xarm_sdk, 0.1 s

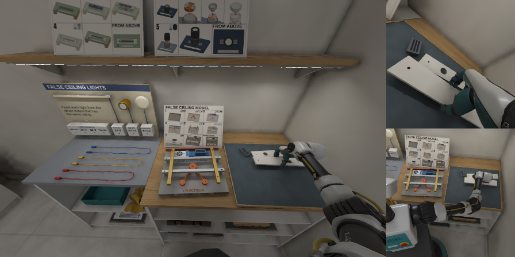R 423 -695 848, 1 1 -100, 95 -32 0, 54, tips 15 15 126, 21 84 126, 3 84 126, -10 40 66, -21 39 60. Base. Camera 91 -34 1469, 77 -25 -59, -30 -95 1
arm.set_servo_cartesian([423.4, -695.1, 847.8, 179.8, -1.0, 71.2])
arm.set_gripper_position(476)
arm.move_thumb(15.2, 14.9, 126.1)
arm.move_index(20.9, 83.5, 125.7)
arm.move_middle(3.3, 83.8, 126.4)
arm.move_ring(-9.9, 40.2, 66.2)
arm.move_little(-21.5, 39.1, 59.8)
base.move(0.0, 0.0, 0.0)

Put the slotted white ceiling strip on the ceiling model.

arm.set_servo_cartesian([426.5, -687.8, 867.8, 179.8, -0.9, 71.2])
arm.set_gripper_position(343)
arm.move_thumb(15.2, 26.5, 125.1)
arm.move_index(20.7, 78.3, 125.5)
arm.move_middle(3.5, 79.8, 126.2)
arm.move_ring(-10.1, 40.3, 66.5)
arm.move_little(-20.8, 39.1, 59.4)
base.move(0.0, -0.1, 0.0)
